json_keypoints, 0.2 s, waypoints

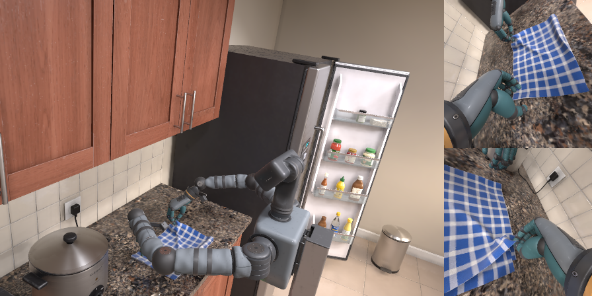R 569 -178 969, 3 2 -100, 64 77 3, 0, tips 16 48 121, 21 56 125, 4 53 124, -13 50 122, -27 52 109. L 536 99 999, -3 8 -100, -34 94 9, 41, tips 15 -18 125, 21 -75 125, 4 -75 126, -13 -75 121, -27 -78 109. Camera -118 1004 1886, 37 -86 -35, -89 -43 14
{"right": {"points": [565.5, -181.2, 1089.4, 562.1, -186.0, 969.1, 575.0, -170.7, 969.8], "thumb": [16.1, 48.5, 120.5], "index": [20.8, 55.9, 125.2], "middle": [3.6, 53.1, 123.8], "ring": [-12.7, 50.2, 121.9], "little": [-27.3, 52.2, 109.0]}, "left": {"points": [539.1, 89.5, 1118.7, 525.3, 128.1, 1001.8, 545.9, 70.5, 996.5], "thumb": [15.0, -18.5, 124.6], "index": [20.6, -74.6, 125.4], "middle": [3.9, -75.1, 125.5], "ring": [-12.8, -75.2, 121.5], "little": [-27.5, -77.5, 109.2]}}

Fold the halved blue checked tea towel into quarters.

{"right": {"points": [560.8, -162.5, 1101.7, 557.6, -167.5, 981.4, 569.4, -151.3, 982.1], "thumb": [20.1, 75.2, 103.6], "index": [19.4, 34.2, 115.0], "middle": [4.3, 45.8, 120.3], "ring": [-12.7, 50.0, 121.8], "little": [-27.3, 51.9, 109.0]}, "left": {"points": [538.8, 89.4, 1118.4, 525.1, 128.0, 1001.5, 545.7, 70.5, 996.2], "thumb": [15.1, -18.2, 124.6], "index": [20.5, -73.8, 125.3], "middle": [3.9, -75.0, 125.5], "ring": [-12.8, -75.3, 121.4], "little": [-27.4, -77.7, 109.2]}}
